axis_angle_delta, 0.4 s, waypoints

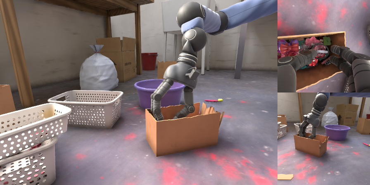R 933 -205 99, 41 15 -90, 91 -17 38, 33, tips 0 -29 177, 15 27 178, -15 27 178. Camera 1135 235 309, -23 -94 -26, -97 25 -3

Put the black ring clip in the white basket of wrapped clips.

position: 0.0 0.0 -1.6; rotation: -0.02 -0.29 0.96 0.6; gripper: 3.4; thumb: 0.0 0.0 0.0; index: 0.0 0.0 -0.1; middle: 0.0 0.0 -0.1
